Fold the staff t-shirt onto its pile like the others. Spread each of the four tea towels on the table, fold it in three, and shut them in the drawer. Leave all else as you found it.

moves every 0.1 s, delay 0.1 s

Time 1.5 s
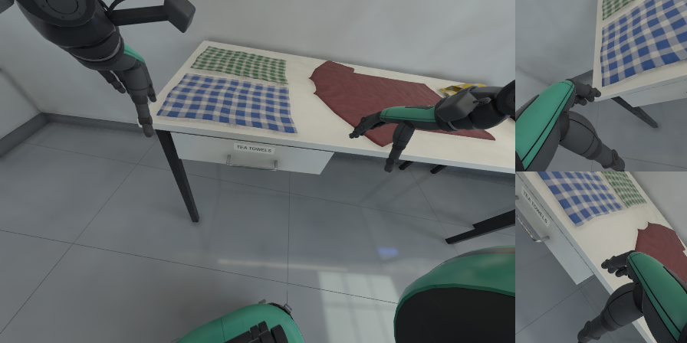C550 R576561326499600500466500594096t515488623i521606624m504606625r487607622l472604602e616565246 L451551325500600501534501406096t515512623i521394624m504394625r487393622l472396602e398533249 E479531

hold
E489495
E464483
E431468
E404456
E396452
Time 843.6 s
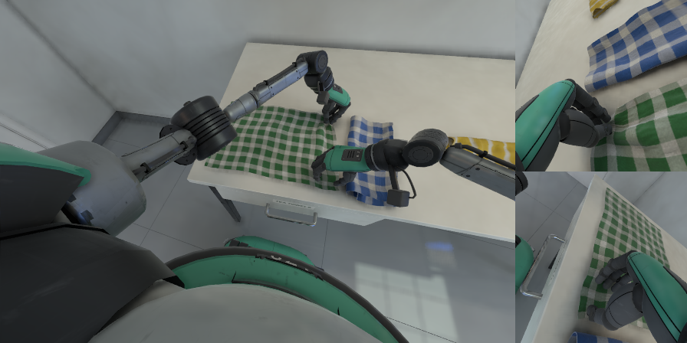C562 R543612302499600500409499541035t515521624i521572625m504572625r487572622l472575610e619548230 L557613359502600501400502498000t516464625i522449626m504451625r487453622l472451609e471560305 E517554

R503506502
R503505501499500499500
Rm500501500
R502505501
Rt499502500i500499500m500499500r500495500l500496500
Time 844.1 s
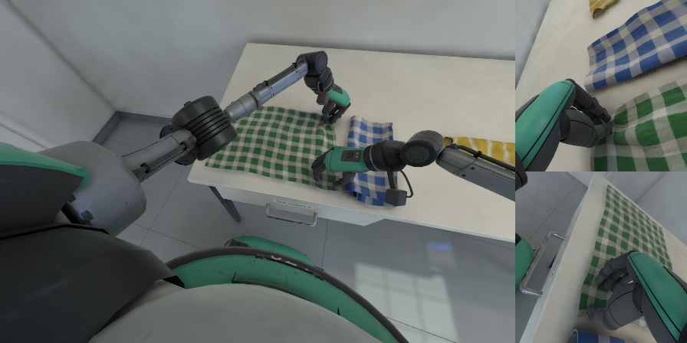C562 R544614302500600500409500541035t516522624i521572625m504571625r487572622l472575610e619548231 L557613360502600501400502498000t516464625i522449626m504451625r487453622l472451609e471560305 E517554

Rt500508499i500496500m500498500l500494500
Rt501519496i499490498m500495499r500495500
Rt502530490i499484496m500491498
Rt502528489i499483495m500490497r500497500l500497500
Rt502519492i500487496m500492498r500496500l500496500
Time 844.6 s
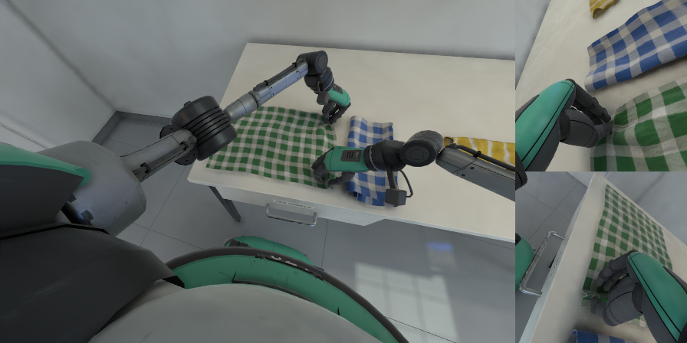C562 R544614302500600500409500541011t517539620i521563623m504566623r487567622l472569610e619548231 L557613359502600501400502498000t516464625i522449626m504451625r487453622l472451609e471560305 E517554

Ri500489497m501494499r500495500l500495500
Rt501511495i500488497m501495500r500495500l500495500
Rt501512495i499486496m500496500r500495500l500495500
Rt502513494m500496499r500496500
Rt502514494i499485495m500495499r500496500l500496500
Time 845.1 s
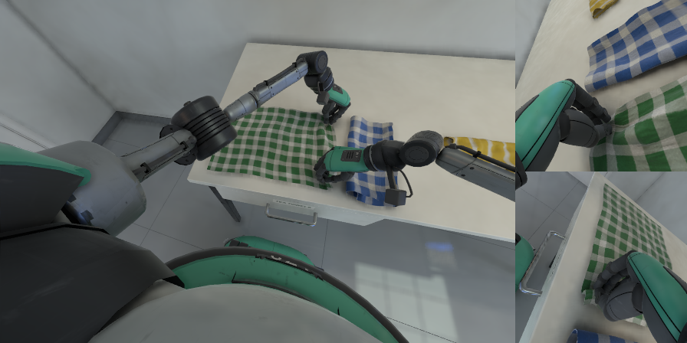C562 R544614302500600500409500541000t517549618i521559624m504557623r487560622l472561610e619548231 L557613360502600501400502498000t516464625i522449626m504451625r487453622l472451609e471560305 E517554

Rt502515493i500484495m500495499
Ri500484494m500494498r500497500l500497500
Rt502517492i499483494m500493498r500497499l500497500
Rt502517491i499482493r500497499
Rr500497500l501498499
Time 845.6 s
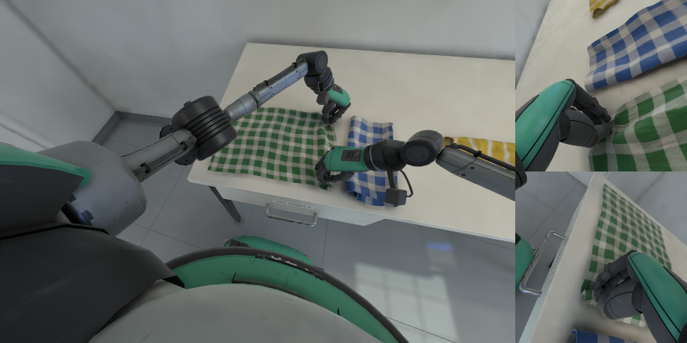C562 R544614303500600500409500541000t517549619i521559625m504555623r487556622l472557610e619548231 L557613360502600501400502498000t516464625i522449626m504451625r487453622l472451609e471560305 E517554

Rt503518490i499481492m501493497r500497500l501498500
Rr500497500
hold
Rl500499500
hold
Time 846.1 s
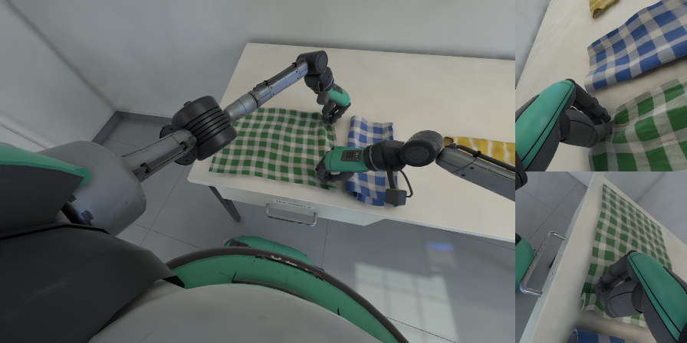C562 R544614302500600500409500541000t516552618i518556624m505551622r487552622l473554610e619548231 L557613360502600501400502498000t516464625i522449626m504451625r487453622l472451609e471560305 E517554

hold
Ri502482493
Rr500499500
hold
Rt503516492m500496499l500499500
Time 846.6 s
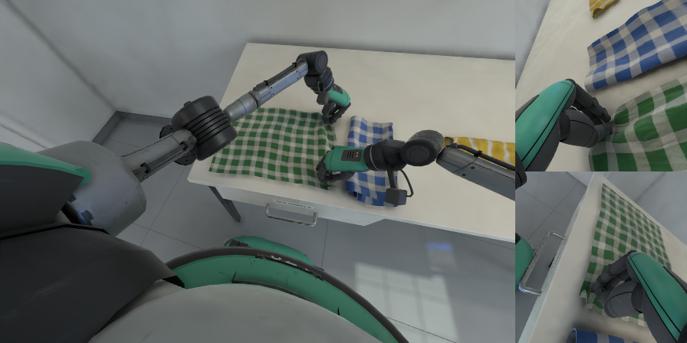C562 R544614303500600500409500541000t516552618i521556625m504550623r487552622l473553610e619548231 L557613359502600501400502498000t516464625i522449626m504451625r487453622l472451609e471560305 E517554

hold
Rt503516491r500499499
Rt503517490i499481492m500496498
R500504499r500498500l500499500
R500503499t503516491i496483493
Rt502509495i495494498m500496499
R501499500i496495498l500499500
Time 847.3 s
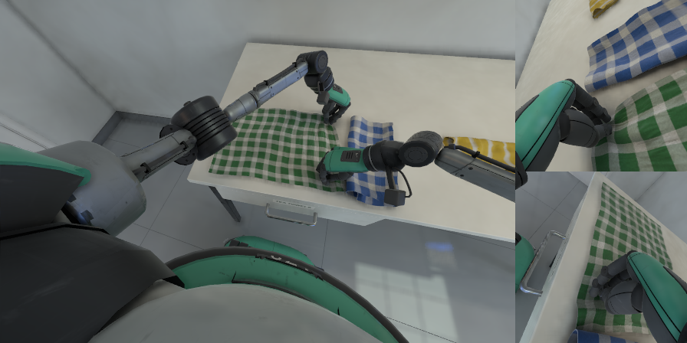C562 R544614302500600500409500541000t515560615i523546621m504549622r487550622l472552610e619548231 L557613359502600501400502498000t516464625i522449626m504451625r487453622l472451609e471560305 E517554

Ri497492496r501499500
Rt505510495i498490495m501496498r500499500l500498500
R500499501t505510495r500499500
Ri499489495
Rr500499500
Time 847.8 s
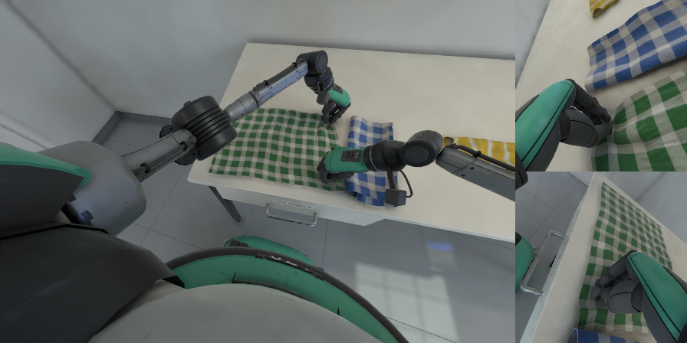C562 R544614302500600500409500541000t514561615i522547622m503549623r487549622l472550610e619548231 L557613359502600501400502498000t516464625i522449626m504451625r487453622l472451609e471560305 E517554

Rm501495497
Ri496491495 L500500500
Ri496492496r500502500l500501500
Ri496493496m501495498r500503500l500503500
Rt503508495i497493496
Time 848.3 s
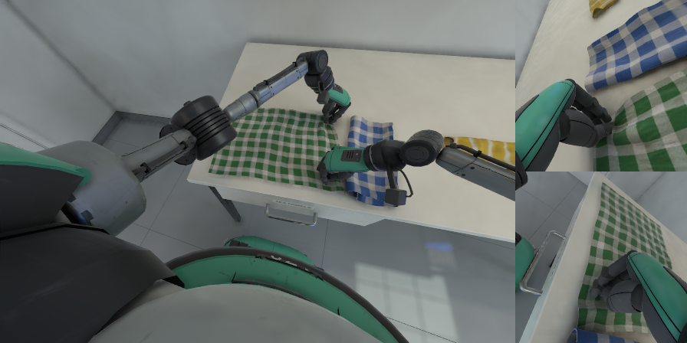C562 R544614302500600500409500541000t514562615i522545622m504549623r487549622l472550610e619548231 L557613359502600501400502498000t516463625i522449626m504451625r487453622l472451609e471560305 E517554

Rt504507496i500491494
Rt502502500i499496496m500497498
R500501500t499495504i499503500m500499500
R498502501t498488508i500507502m500502501
R494501502t498480510i500508503m500504502
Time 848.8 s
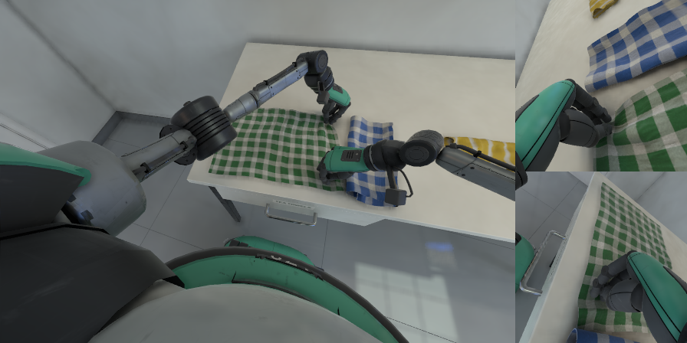C562 R544614302500600500409500541000t515561617i523547621m504548623r487551622l472553610e619548231 L557613359502600501400502498000t516463625i522449626m504451625r487453622l472451609e471560305 E517554

R490501503t499489505i499502501m500501500r500496500l500497500
R486501504t501502498i498493498m500497499l500496500
R486501504t503512490i497487494m501494497
R490499503t503511491i498488495
R495497501t504511492
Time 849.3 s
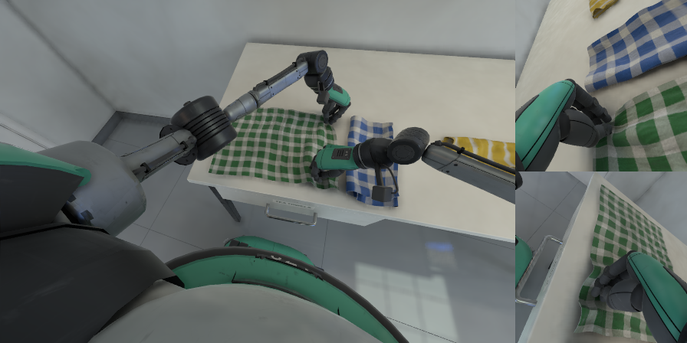C562 R538614304500600499409500541000t512560617i519546621m503548623r487547622l472549610e617550235 L557613359502600501400502498000t516463625i522449626m504451625r487453622l472451609e471560305 E517554

R498493500501500501500
R499490500
R500491500t507513492i501490496
R500494500
R500497500
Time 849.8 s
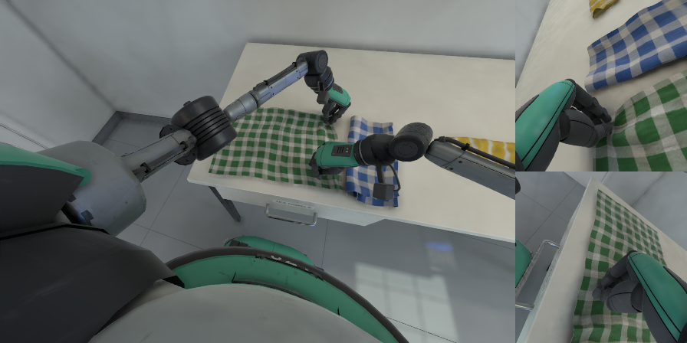C562 R538611304499600500409499541000t514560616i522545622m503547623r487547622l472549610e617549235 L557613359502600501400502498000t516463625i522449626m504451625r487453622l472451609e471560305 E517554

Rt505511493r500504500l500504500
Ri497491496m501495498
Rt503510494i497492496
Rt503506497i498494496m500498499r500502500l500502500
R502499499t501493503i501502498m500506500r500507500l499506500
